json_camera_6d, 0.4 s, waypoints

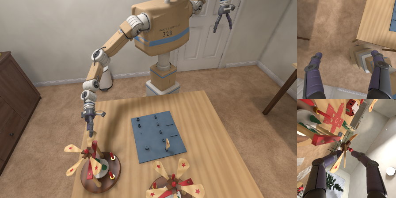R -288 183 764, 22 83 -51, 42 -56 -72, 24, tips 0 -21 146, 0 20 146. L 539 -507 1116, 15 89 44, -91 29 -28, 126, tips 0 75 146, 0 -74 147. Base. Camera 920, -3 -70 -71
{"right": {"position": [-0.288, 0.183, 0.764], "rotation": [0.880, 0.053, 0.472, 0.419, -0.556, -0.718], "gripper": 0.024, "thumb": [0.000, -0.021, 0.146], "index": [0.000, 0.020, 0.146]}, "left": {"position": [0.539, -0.507, 1.116], "rotation": [0.378, 0.358, -0.854, -0.914, 0.289, -0.283], "gripper": 0.126, "thumb": [0.000, 0.075, 0.146], "index": [0.000, -0.074, 0.147]}, "base": [0.000, 0.000, 0.000]}

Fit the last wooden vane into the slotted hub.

{"right": {"position": [-0.293, 0.164, 0.776], "rotation": [0.880, 0.053, 0.472, 0.418, -0.556, -0.719], "gripper": 0.022, "thumb": [0.000, -0.020, 0.146], "index": [0.000, 0.019, 0.146]}, "left": {"position": [0.539, -0.507, 1.116], "rotation": [0.378, 0.358, -0.854, -0.914, 0.289, -0.284], "gripper": 0.126, "thumb": [0.000, 0.075, 0.146], "index": [0.000, -0.074, 0.147]}, "base": [0.000, 0.000, 0.000]}
